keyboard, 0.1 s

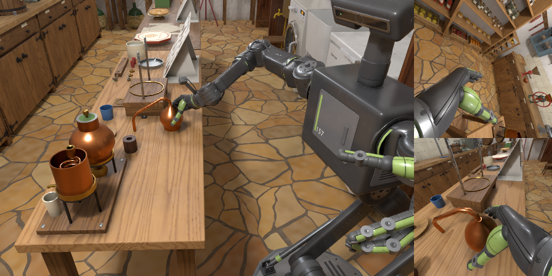R -145 643 1155, -66 74 -7, -10 0 99, 96, tips 15 -24 117, 21 113 120, 4 114 121, -12 114 118, -28 111 97. L 189 302 325, -96 20 21, 10 -42 90, 96, tips 15 12 123, 21 -106 124, 4 -106 125, -13 -107 122, -28 -104 102. Base. Camera 699, 0 55 84, 100 1 0

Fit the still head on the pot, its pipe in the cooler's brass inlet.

R> a1 f1
